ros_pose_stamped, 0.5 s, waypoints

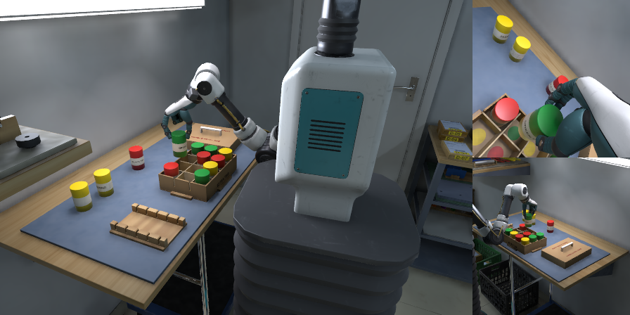R 452 -283 184, 0 0 -100, 99 13 0, 43, tips 15 16 125, 24 75 125, 6 75 125, -10 42 56, -22 42 51. Base. Camera -1 590 603, 24 -85 -46, -96 -28 1
pose: {position: {x: 0.4522, y: -0.2831, z: 0.1837}, orientation: {x: -0.660, y: -0.751, z: 0.000, w: 0.001}}
gripper: {position: 0.0433}
thumb: {thumb_x: 0.0149, thumb_y: 0.0162, thumb_z: 0.1245}
index: {index_x: 0.0237, index_y: 0.0746, index_z: 0.1254}
middle: {middle_x: 0.0059, middle_y: 0.0745, middle_z: 0.1254}
ring: {ring_x: -0.0097, ring_y: 0.0421, ring_z: 0.0561}
little: {little_x: -0.0220, little_y: 0.0419, little_z: 0.0507}
base: {forward: 0.0000, left: 0.0000, turn_left: 0.000}

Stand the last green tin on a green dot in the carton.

pose: {position: {x: 0.4526, y: -0.2846, z: 0.1384}, orientation: {x: -0.663, y: -0.749, z: 0.004, w: 0.003}}
gripper: {position: 0.0289}
thumb: {thumb_x: 0.0159, thumb_y: 0.0348, thumb_z: 0.1214}
index: {index_x: 0.0225, index_y: 0.0654, index_z: 0.1243}
middle: {middle_x: 0.0059, middle_y: 0.0652, middle_z: 0.1224}
ring: {ring_x: -0.0098, ring_y: 0.0422, ring_z: 0.0560}
little: {little_x: -0.0214, little_y: 0.0412, little_z: 0.0513}
base: {forward: 0.0001, left: 0.0000, turn_left: 0.000}
